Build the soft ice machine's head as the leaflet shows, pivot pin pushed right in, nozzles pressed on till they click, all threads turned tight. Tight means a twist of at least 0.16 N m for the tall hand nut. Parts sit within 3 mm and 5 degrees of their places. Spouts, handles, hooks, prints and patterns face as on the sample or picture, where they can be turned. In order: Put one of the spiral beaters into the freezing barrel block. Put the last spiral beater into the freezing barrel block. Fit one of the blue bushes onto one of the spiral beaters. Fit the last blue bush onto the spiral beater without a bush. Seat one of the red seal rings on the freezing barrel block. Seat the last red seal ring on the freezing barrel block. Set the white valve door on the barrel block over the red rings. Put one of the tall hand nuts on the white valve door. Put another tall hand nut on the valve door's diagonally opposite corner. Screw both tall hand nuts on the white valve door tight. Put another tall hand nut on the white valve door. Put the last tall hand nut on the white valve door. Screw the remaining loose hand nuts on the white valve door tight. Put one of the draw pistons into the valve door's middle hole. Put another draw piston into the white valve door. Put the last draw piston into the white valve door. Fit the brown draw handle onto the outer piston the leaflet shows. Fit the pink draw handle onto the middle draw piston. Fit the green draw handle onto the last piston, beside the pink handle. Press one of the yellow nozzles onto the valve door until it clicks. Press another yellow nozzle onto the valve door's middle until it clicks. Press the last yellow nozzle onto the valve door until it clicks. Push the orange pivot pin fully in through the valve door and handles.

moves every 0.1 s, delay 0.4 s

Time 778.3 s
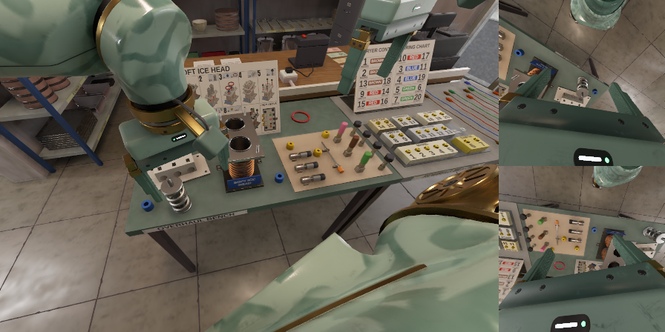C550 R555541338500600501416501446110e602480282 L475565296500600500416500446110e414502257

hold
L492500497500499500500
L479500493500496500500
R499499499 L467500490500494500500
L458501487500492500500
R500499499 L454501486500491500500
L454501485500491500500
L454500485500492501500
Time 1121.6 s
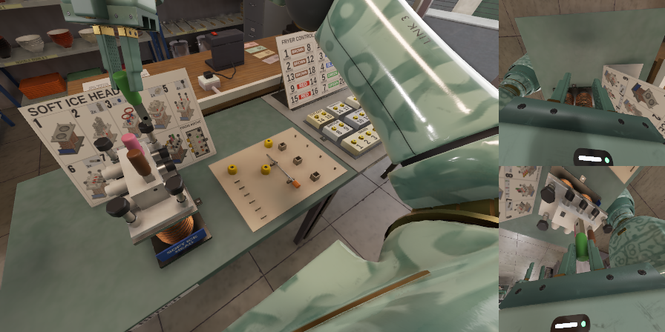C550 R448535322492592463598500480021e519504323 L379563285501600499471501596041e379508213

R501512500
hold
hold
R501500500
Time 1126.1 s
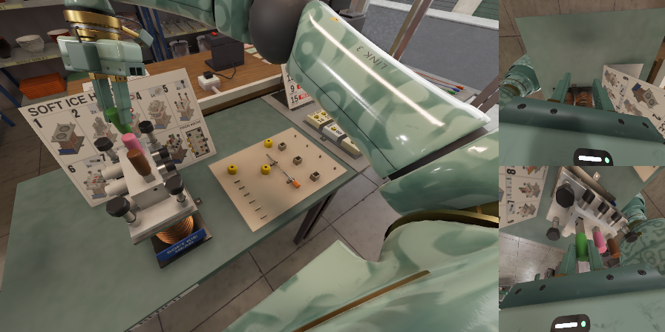C550 R438553322492592463598501479021e511514323 L379563285501600499471501596041e378508213

R501503499
R500503498
R499503499
hold
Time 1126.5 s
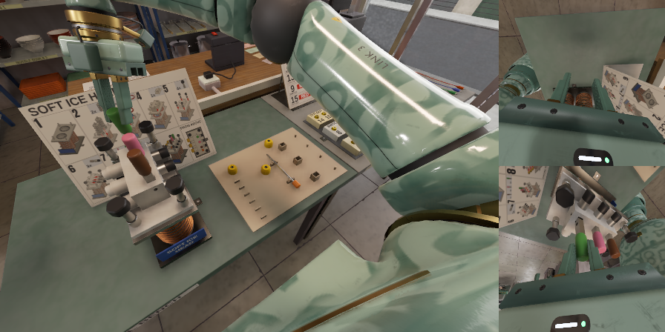C550 R438553322491592463598501479021e511514323 L379563285501600499471501596041e379508213

hold
R501500500
R501501500
R500502499
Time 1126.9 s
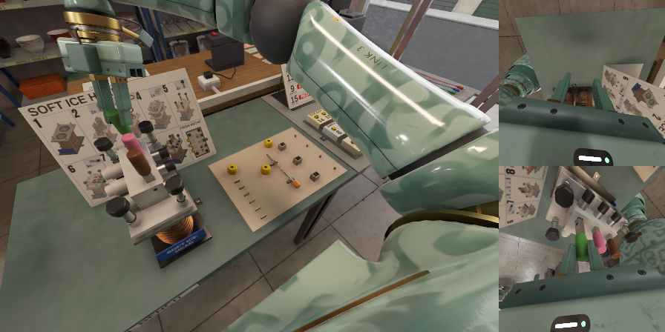C550 R438553322492592463598500479021e511514323 L379563285501600499471501596041e378508213

R500503499
R501503500
R501503500
R501503500
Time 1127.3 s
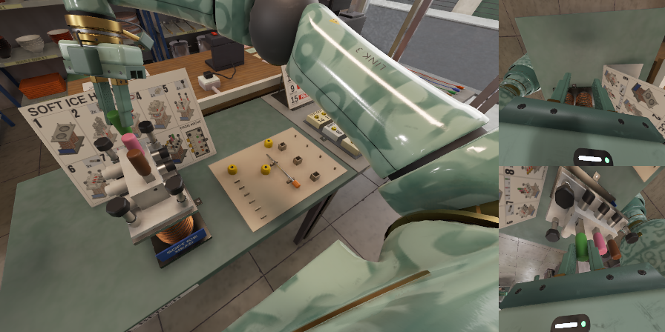C550 R438554322492592463598500479021e511515323 L379563285501600499471501596041e379508213

R500503500
R500502500
R500502499500499500500
R500503499
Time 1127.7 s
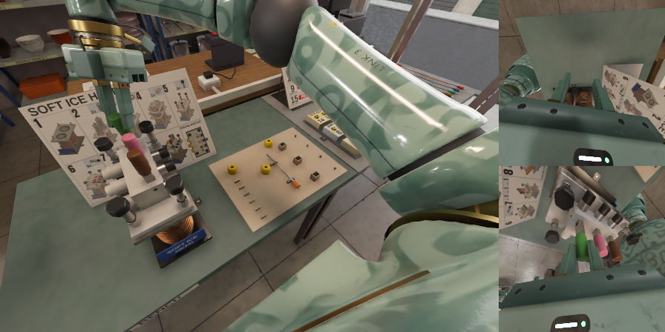C550 R438555322492592462598500479021e511516323 L379563285501600499471501596041e379508213

R501503500
R501502500
R500502499
R500503499
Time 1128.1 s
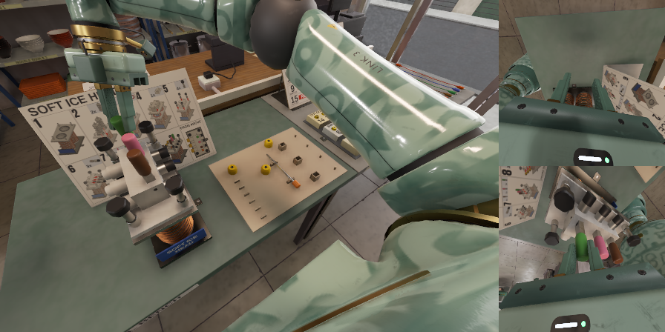C550 R438557322492592462598500480021e511516324 L379563285501600499471501596041e379508213

R501503499
R501502500499500500500
R500502500
R500503499
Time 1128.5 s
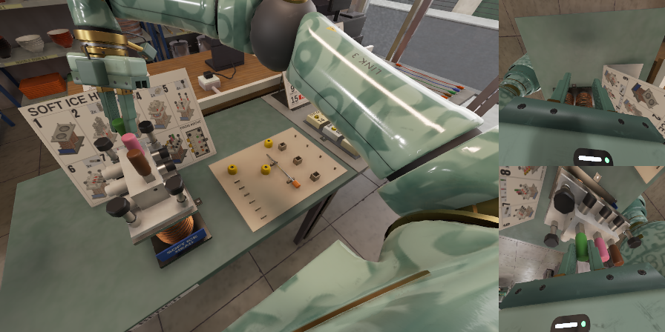C550 R438559322492592462598500480021e511517324 L379563285501600499471501596041e379508213

R500503499
R501504499
hold
R500504499500500499500
